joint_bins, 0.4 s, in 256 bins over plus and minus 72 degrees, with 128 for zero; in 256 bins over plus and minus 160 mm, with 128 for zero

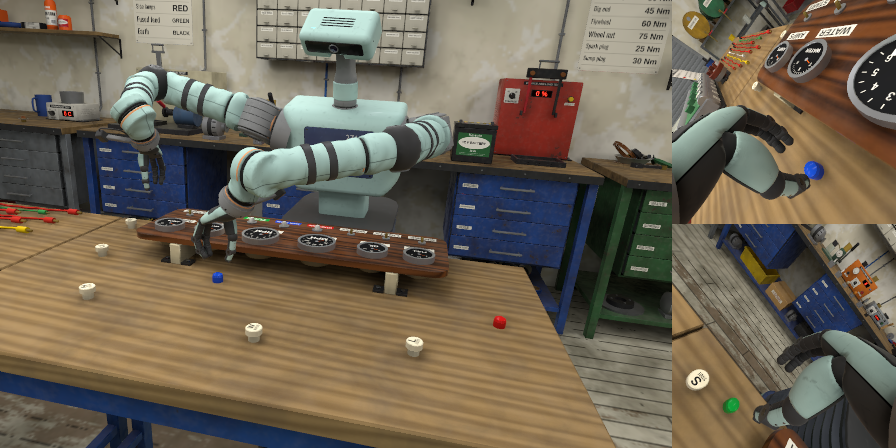R joints 121 110 -115 120 -124 145 -37, 303 -439 120, 0 0 -100, -99 -16 0, 52, tips 12 7 105, 20 71 105, 6 72 105. L joints 105 15 -84 52 -71 66 109, 543 -152 56, 0 0 -100, 19 98 0, 36, tips 13 -15 104, 20 -63 105, 5 -64 105. Torso joints 168. Base. Camera 1295 215 390, -94 -17 -30, -20 98 6

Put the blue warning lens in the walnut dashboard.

128 128 128 128 128 128 128 164 128 128 128 128 128 128 128 128 128 122 124 127 122 128 125 123 113 128 128 128 128 128 128 128 128 128 128 128 128 128
